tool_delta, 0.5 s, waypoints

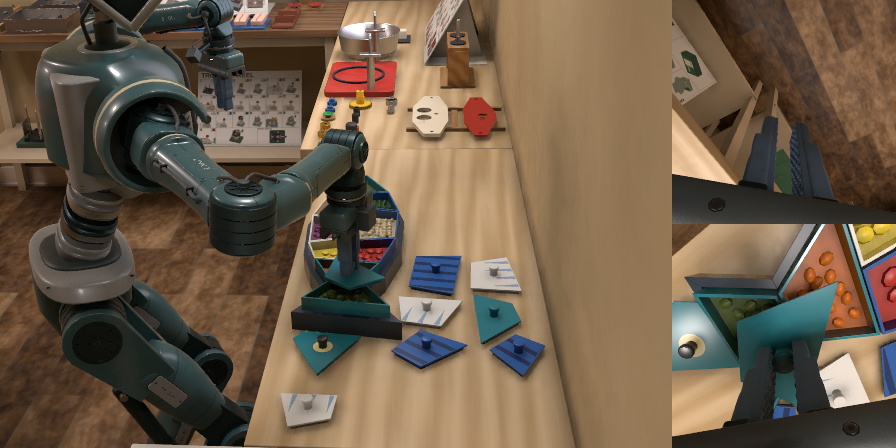R -10 749 1324, 0 100 0, 43 0 90, 16. L -276 665 1929, 0 100 1, -69 -1 72, 12. Base. Camera 847, -2 45 89, 100 4 0

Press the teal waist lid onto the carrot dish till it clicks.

R530544504500500435484 L500500499501500499500 B500500500
